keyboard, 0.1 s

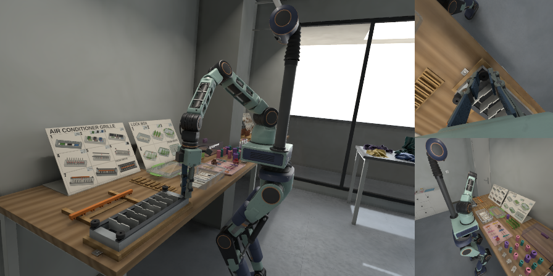R -54 378 874, -1 100 0, 54 0 -84, 24. Base. Camera 1211, 1 17 98, 100 -8 0

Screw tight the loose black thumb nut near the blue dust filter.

> x24
